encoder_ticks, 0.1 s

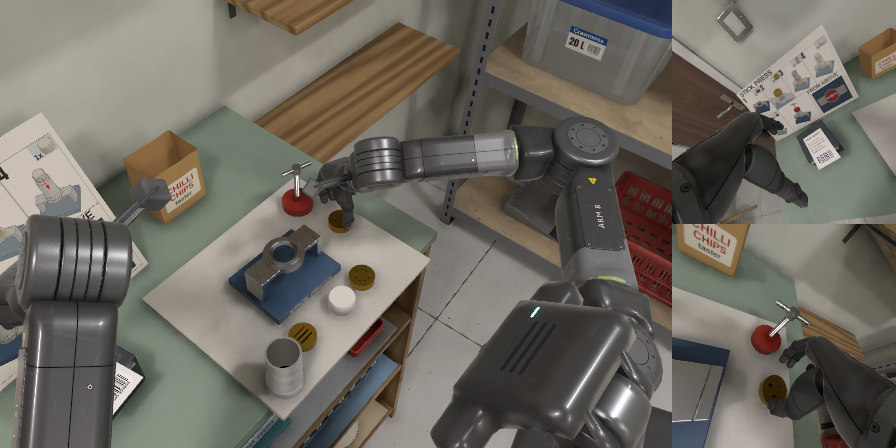R joints 124 70 -107 108 -118 80 -105, 548 -404 36, -1 0 -100, 82 -57 -1, 57, tips 14 11 124, 24 83 125, 6 83 125, -10 40 66, -21 39 60. L joints 131 21 -77 72 79 -97 50, 601 91 297, 0 0 -100, -100 0 0, 96, tips 15 12 123, 21 -106 124, 4 -106 125, -13 -107 122, -28 -104 102. Torso joints 143. Base. Camera 199 254 858, 31 -58 -76, -87 -49 2
3456,2839,831,3274,708,2954,858,57,14,11,124,24,83,125,6,83,125,-10,40,66,-21,39,60,3543,2288,1174,2870,2949,943,2612,96,15,12,123,21,-106,124,4,-106,125,-13,-107,122,-28,-104,102,143,0,0,2048

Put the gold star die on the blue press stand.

3469,2849,840,3304,707,2979,869,58,17,10,125,24,84,125,6,83,125,-10,41,66,-21,39,60,3545,2289,1175,2873,2950,941,2613,96,15,12,123,21,-106,124,4,-106,125,-13,-107,122,-28,-104,102,143,0,0,2048
